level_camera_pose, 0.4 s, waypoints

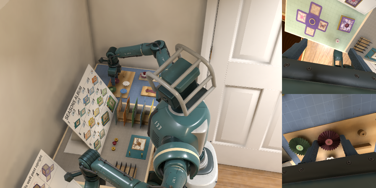R -186 1431 1646, 0 100 0, 19 0 98, 57. L -189 1178 704, 0 100 0, 3 0 100, 110. Base. Camera 1461, -1 69 73, 100 2 0
R453858661500600500519500598057 L453794426500600500503500600110 B500500500

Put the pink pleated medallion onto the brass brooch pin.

R456851661500600500519500598055
